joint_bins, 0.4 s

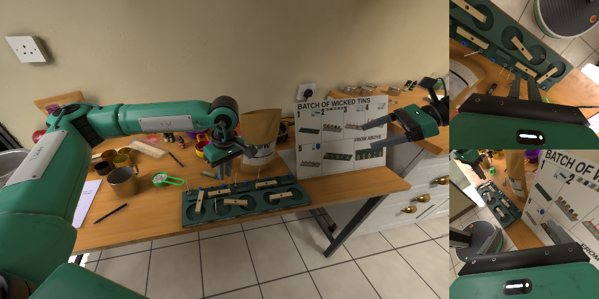R joints -61 135 53 72 164 -69 98, 697 -264 233, 3 77 -64, 100 -4 0, 100. L joints 93 41 -85 116 -85 95 -52, 500 145 128, 0 0 -100, -79 61 0, 16. Torso joints 473. Base. Head 18 38. Camera 137 26 527, 75 24 -62, 31 -95 0

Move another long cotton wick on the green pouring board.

128 128 128 128 128 128 128 232 128 136 129 153 132 127 87 37 128 128 128 128 128 128
